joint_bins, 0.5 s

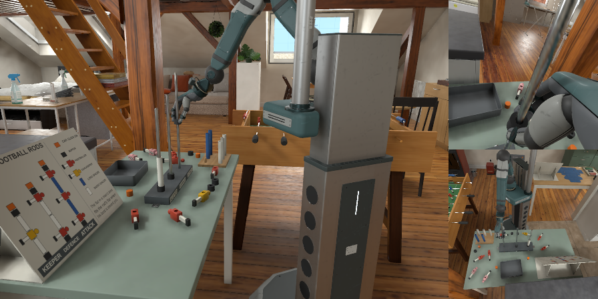R joints -50 30 121 -15 38, 394 443 239, -14 40 -91, 94 35 1, 20, tips 15 29 124, 22 64 125, 4 63 125. Torso joints 696. Base. Camera -910 760 504, 89 -36 -28, -37 -93 0

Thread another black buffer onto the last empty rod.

128 193 110 80 128 13 128 128 128 128 128 128 128 128 128 128 128 128 128
